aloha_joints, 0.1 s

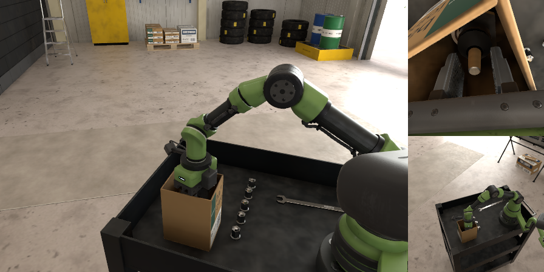R joints -13 53 81 -15 54 5, 374 84 982, 0 0 -100, -11 -99 0, 38. Camera 88 532 1445, 45 -75 -48, -85 -52 2
[-0.222, 0.929, 1.411, -0.254, 0.937, 0.093, 0.41]

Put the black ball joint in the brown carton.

[-0.219, 0.884, 1.398, -0.268, 1.008, 0.064, 0.41]
